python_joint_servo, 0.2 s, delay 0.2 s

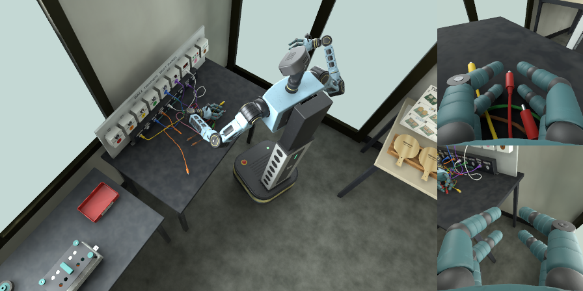R joints -19 39 48 118 105 -84 40, 405 -358 253, 58 70 -42, 77 -64 0, 22, tips 19 -19 131, 19 19 131, -19 19 131, -19 -19 131. L joints 5 36 -7 75 106 -102 -16, 365 223 27, -22 -93 -30, -97 23 0, 17, tips 19 16 131, 19 -16 131, -19 -18 131, -19 19 131. Torso joints 663. Base. Camera -544 887 1731, 37 -27 -89, -55 -84 3
right.servo_j([-0.334, 0.686, 0.829, 2.064, 1.839, -1.463, 0.704])
right.gripper.move(0.022)
right.move_thumb(0.019, -0.019, 0.131)
right.move_index(0.019, 0.019, 0.131)
right.move_middle(-0.019, 0.019, 0.131)
right.move_ring(-0.019, -0.019, 0.131)
left.servo_j([0.094, 0.632, -0.124, 1.313, 1.858, -1.778, -0.271])
left.gripper.move(0.017)
left.move_thumb(0.019, 0.016, 0.131)
left.move_index(0.019, -0.016, 0.131)
left.move_middle(-0.019, -0.018, 0.131)
left.move_ring(-0.019, 0.019, 0.131)
torso.move(0.663)
base.move(0.000, 0.000, 0.000)

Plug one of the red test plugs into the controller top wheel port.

right.servo_j([-0.333, 0.687, 0.828, 2.065, 1.839, -1.463, 0.706])
left.servo_j([0.097, 0.632, -0.125, 1.306, 1.855, -1.780, -0.275])
left.gripper.move(0.015)
left.move_thumb(0.019, 0.014, 0.131)
left.move_index(0.019, -0.014, 0.131)
left.move_middle(-0.019, -0.015, 0.131)
left.move_ring(-0.019, 0.015, 0.131)
